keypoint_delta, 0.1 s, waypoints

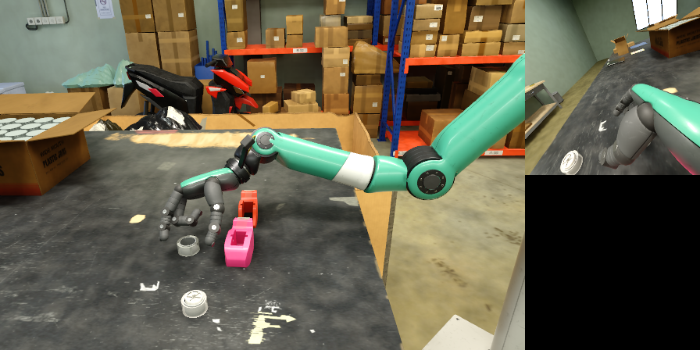R -173 433 665, -18 63 -75, -97 0 23, 54, tips 21 7 153, 21 109 155, 8 54 92. Camera 508, -2 42 91, 100 4 0

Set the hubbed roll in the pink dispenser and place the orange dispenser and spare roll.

R495496461534504510522505489t500500500i500499500m500500500
